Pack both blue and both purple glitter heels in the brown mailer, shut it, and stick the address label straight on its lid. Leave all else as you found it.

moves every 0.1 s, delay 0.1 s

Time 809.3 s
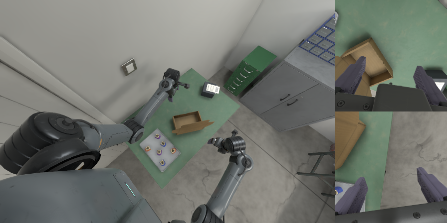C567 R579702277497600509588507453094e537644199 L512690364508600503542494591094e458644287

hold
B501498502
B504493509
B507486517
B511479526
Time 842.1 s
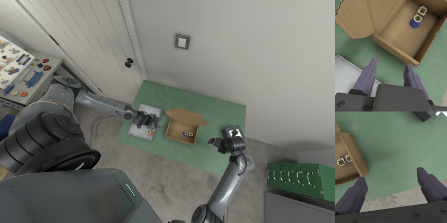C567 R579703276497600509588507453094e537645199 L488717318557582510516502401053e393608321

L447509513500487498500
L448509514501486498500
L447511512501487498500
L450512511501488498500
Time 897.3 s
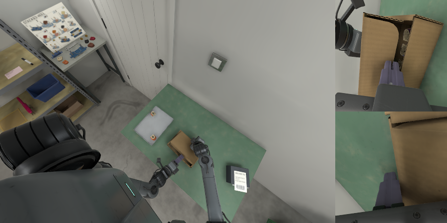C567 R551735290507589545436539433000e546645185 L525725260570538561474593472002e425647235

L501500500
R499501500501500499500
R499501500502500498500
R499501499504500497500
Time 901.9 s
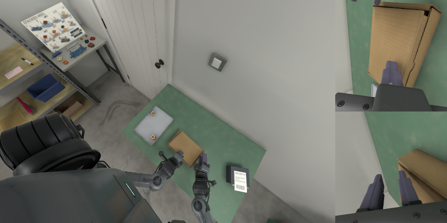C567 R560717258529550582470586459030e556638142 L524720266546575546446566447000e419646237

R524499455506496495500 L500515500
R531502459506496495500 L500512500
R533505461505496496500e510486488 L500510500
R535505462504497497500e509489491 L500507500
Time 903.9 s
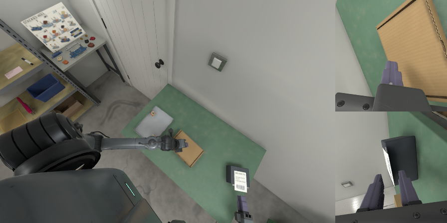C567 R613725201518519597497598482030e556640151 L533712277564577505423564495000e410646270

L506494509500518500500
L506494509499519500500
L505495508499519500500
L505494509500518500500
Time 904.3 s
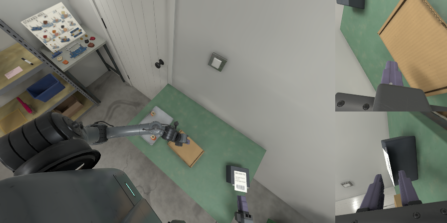C567 R613725201518519597497598482030e556640151 L536709281563577487425564516000e416645282

L505494508500518500500
L505494508499518500500
L504494509499518500500
L504494510500518501500
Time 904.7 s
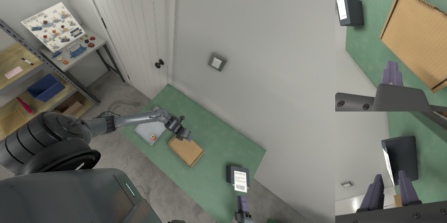C567 R613725201518519597497598482030e557640151 L538707285557576471432564536000e424642294

L504495509500518501500
L503495507500515500500
L502496505500511500500
L501498503
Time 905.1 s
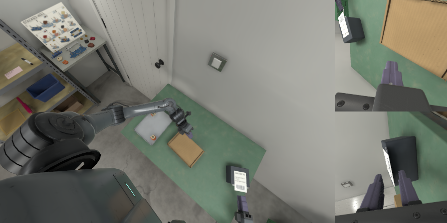C567 R614725201518519597497598482030e556640151 L539704289548577457443564552000e435638303

hold
hold
hold
hold
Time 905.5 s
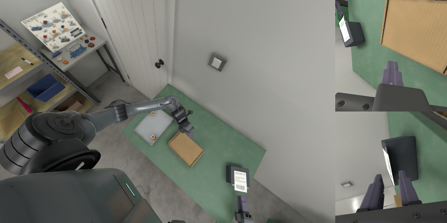C567 R613725201518519597497598482030e556640151 L540704290545577455446564554000e438637305

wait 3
R502501507 L501500500500501500500
R504501514
R504500518 L500500501500500500500
R503500516499500500500
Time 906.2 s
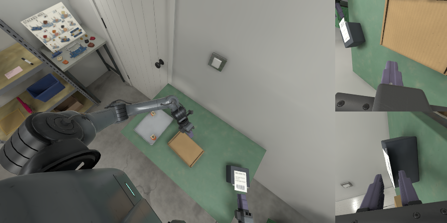C568 R614725204518518597497598482030e557640154 L540704290545577455446564555000e438637305

R502500514
R503500512
R502500508
hold
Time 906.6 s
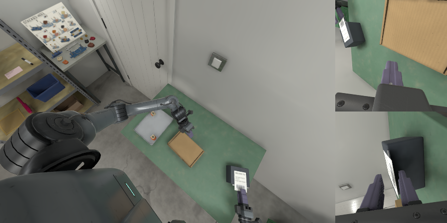C567 R616725211518519596497598481030e558640156 L540704290545577455446564554000e438637305

L500500500
R500500500500500500470
hold
hold
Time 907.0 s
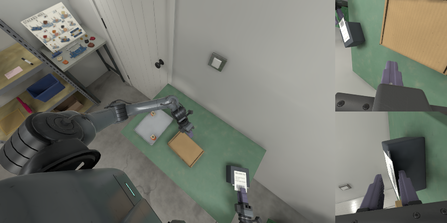C567 R616725211518519596497598481030e558640156 L540704290545577455446564554000e438637305

hold
hold
hold
hold
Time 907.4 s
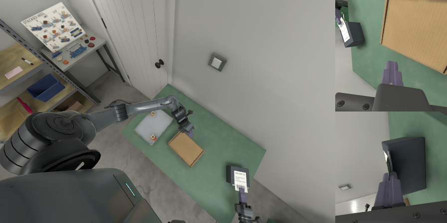C567 R616725211518519596497598481000e558640156 L540704290545577455446564554000e438637305

hold
R501489500
R501477500
R501469500
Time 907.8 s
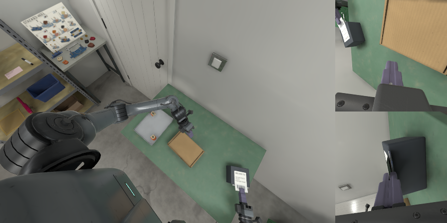C567 R616724212518520596497598481000e559639152 L539704290545577455446564555000e438637305

R498469500
R487473507501502500500
R475479514501505500500
R464490522501506500500
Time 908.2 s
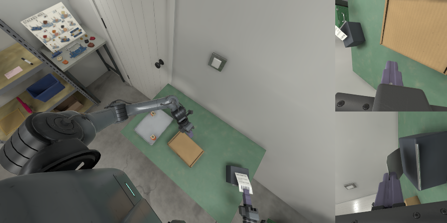C567 R614711213519519596497598481000e567627134 L540704290545577455446564554000e438637305

R458498527500507500500
R455502530500508500500
R455502529501509500500
R455502529501509500500
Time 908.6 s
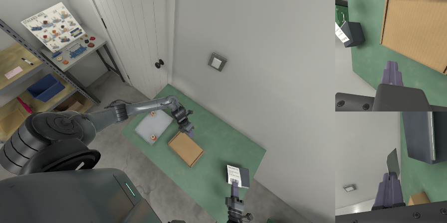C567 R597709224530519593495598481000e565626129 L540704290545577455446564554000e438637305

R455502529501508500500
R456502529501508500500e476522516
R456503528500509500500e473523519
R455503528500509500500e468523521
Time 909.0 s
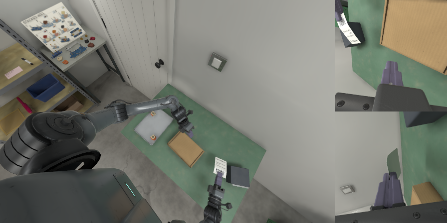C567 R577710236542518589492598484000e555635134 L540704290545577455446564555000e438637305

R455502528501509500500
R455502528500508500500
R456502529500508500500
R456503528500509500500
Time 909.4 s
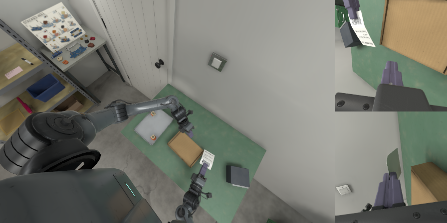C567 R558711249553518583490598485000e540645144 L540704290545577455446564555000e438637305

R455502528500509500500
R454502528500509500500
R457502527501508500500
R465502522501507500500
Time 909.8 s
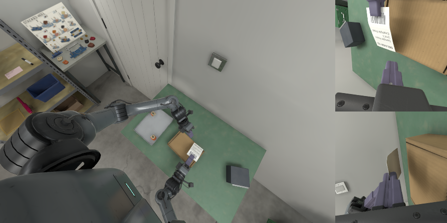C567 R538712261564518575488598486000e517650160 L540704290545577455446564554000e438637305

R474502516500505500500
R487501508
hold
R501500499
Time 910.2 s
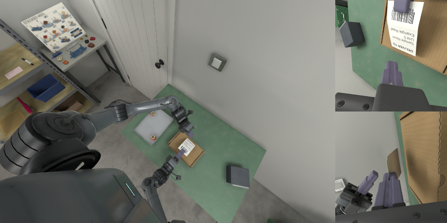C567 R526713268569517570488599488000e502649174 L540704290545577455446564555000e438637305

hold
hold
hold
R501507500498500502500 L501511494
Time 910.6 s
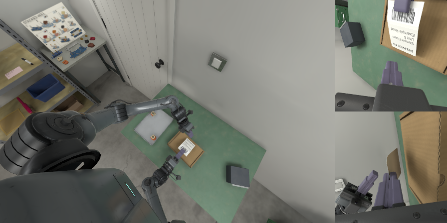C567 R526713268569517570488598488000e502649174 L540704290545577455446564555000e438637305

R500513501496500504500 L501524489
R500516500495500505500 L502535483
R499517500494500505500 L502541481
R499516501494500505500 L502537485
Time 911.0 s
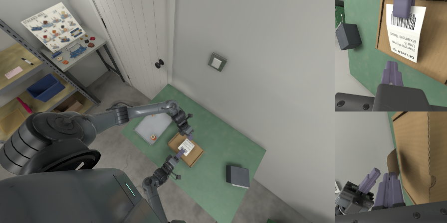C567 R526717268568524569483597483000e502649174 L540713285545577454446564554000e440639302

R499513501495500504500 L500529492
R500508501 L500520498
R500503500499500501524 L500514499e506503493
L500508500
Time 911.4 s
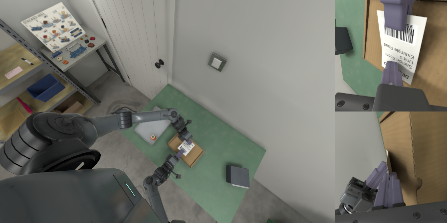C567 R526723269567532567478595477000e502649175 L541726281545577454446564554000e444641297

L500505500500500500500
hold
hold
hold
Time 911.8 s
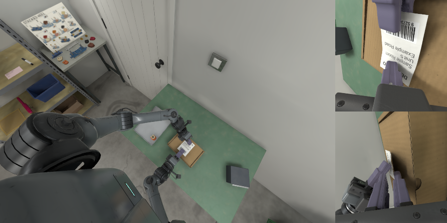C567 R526723269567533567477595477021e502649175 L541727281546576454447565554000e445641296

R499499498
R493499492
R487498484 L499504499
R482494477499500502500 L498497498
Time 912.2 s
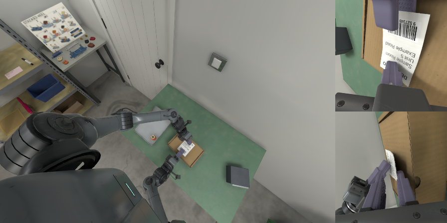C567 R525723267567533567477594476025e502649174 L541727281546576454447565554000e445641296

R482489473497500504516 L496489495
R487481469493500507500 L488488487
R492474467489500510500 L481493482
R494471466488500511500 L484503483
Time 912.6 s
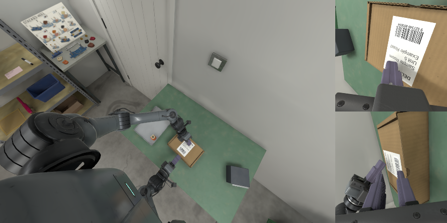C567 R518718256564541565471591471028e503649158 L538724279545577454446564554000e440642296

R495472468489500511500 L492510491
R497477475491501509500 L498511497
R498483482494501507500 L499510500
R498491491497500504500 L499506501
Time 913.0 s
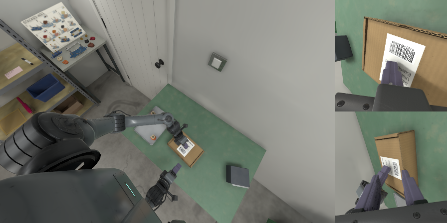C567 R515706242556561556457579456041e508645140 L534727274545576454446564554000e435643294

R500497498 L499503501
L498496500
L496488497
L488487489
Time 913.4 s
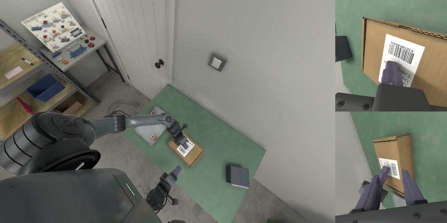C567 R515704240554565554454576454041e508644138 L533727274546576454446565554000e435643294

L482493482
L484504484
L492510492
L498512498
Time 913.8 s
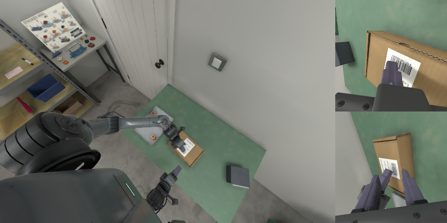C567 R515704240554565554454576454041e509644138 L527724268545577454446564554000e427643292

L499511500
L500506500
L500501500
L500490502e496500499
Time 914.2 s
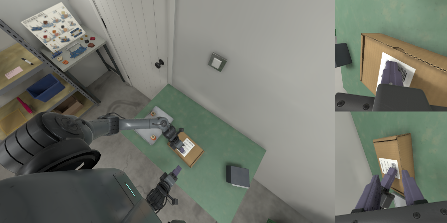C567 R515704240554564554454576454041e508644138 L527728267546576454446565554000e428644291

L500476507500500500540
L501468522
L503466537
L504467545
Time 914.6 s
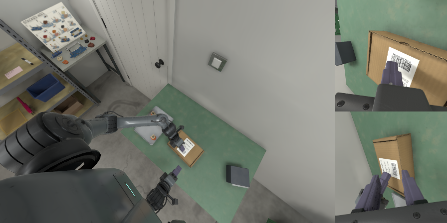C568 R515704240554565554454576454041e509644138 L527719271546576454446565554000e425642294

L503470545
L502476537
R500500500 L501483527
L501491514
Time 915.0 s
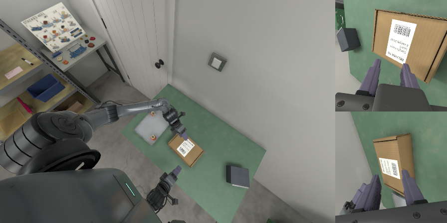C567 R515704240554564554455577454041e508644138 L528706290546576454446564554040e427637305

hold
hold
hold
hold
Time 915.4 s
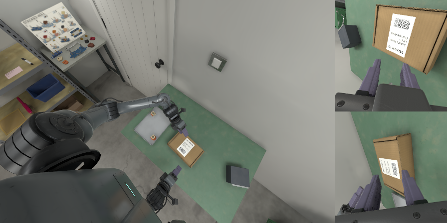C567 R515704240554564554455576454041e508644138 L528704293545576454446565554040e427635307

L500500500
hold
hold
hold
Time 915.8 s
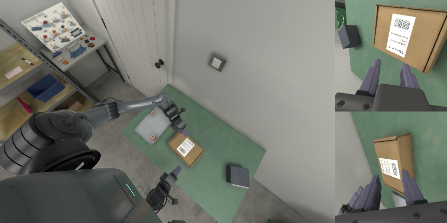C567 R515704240554564554454576454041e508644138 L528704293545576454446565554040e427635307

hold
hold
hold
hold
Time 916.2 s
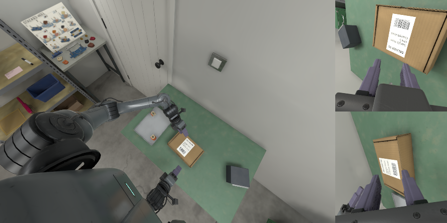C567 R515704240554564554454576454041e508644138 L528704293545576454446565554040e427635307

done
